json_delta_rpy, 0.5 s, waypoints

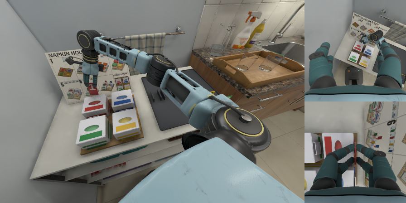R 646 -90 158, 17 34 -93, 91 -42 1, 0, tips 18 -7 131, 19 8 131, -19 7 131, -19 -8 131. L 445 31 610, 64 -7 -77, -4 -100 6, 112, tips 19 66 131, 19 -66 131, -19 -66 131, -19 66 131. Base. Head -41 49. Camera 113 -52 505, 49 -44 -75, -66 -75 0

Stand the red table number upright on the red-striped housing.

{"right": {"position": {"x": -6.3, "y": -1.0, "z": -5.8}, "thumb": {"thumb_x": 0.0, "thumb_y": 8.8, "thumb_z": -4.0}, "index": {"index_x": 0.0, "index_y": -13.1, "index_z": -6.1}, "middle": {"middle_x": 0.0, "middle_y": -14.8, "middle_z": -7.8}, "ring": {"ring_x": 0.0, "ring_y": 13.2, "ring_z": -6.7}}, "left": {"position": {"x": -0.2, "y": 0.0, "z": 0.0}}, "base": {"forward": 0.0, "left": -0.2, "turn_left": 0.0}}
